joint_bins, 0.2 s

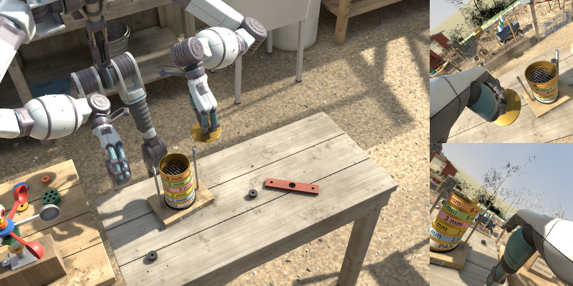R joints 84 49 -128 136 -24 -105 120, 503 -193 933, 59 -13 -79, 77 -18 61, 119, tips 21 -14 151, 33 130 154, 9 130 155. L joints 50 40 -48 131 27 -97 58, 567 106 1026, 1 0 -100, -100 3 -1, 8, tips 22 -45 152, 33 -73 154, 8 -74 154. Torso joints 547. Base. Camera 1568 -449 2088, -61 36 -71, 55 83 -5

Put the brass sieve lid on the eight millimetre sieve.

128 128 128 128 128 128 128 255 128 128 128 128 128 128 128 128 128 142 109 125 124 130 108 132 0 128 128 128 128 128 128 128 128 128 128 128 128 128
